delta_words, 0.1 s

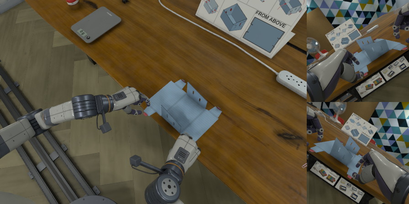R 33 709 226, 9 91 41, 55 -39 73, 9, tips 16 29 123, 16 64 124, 6 43 73, -10 40 65, -21 39 59. L -102 711 367, 42 91 8, -76 39 -52, 16, tips 15 -25 124, 15 -68 125, 6 -44 75, -10 -40 66, -22 -39 59. Camera 758, -8 87 48, 100 9 0

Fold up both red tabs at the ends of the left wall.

R left 1 down 7 away 1 tipnear 1 open 9t499494501i499506501m500500502r500500501l500500501 L right 1 down 7 near 1 tipnear 1 tipleft 1 open 2t500502500i499499500m500500500r500500500l500500499
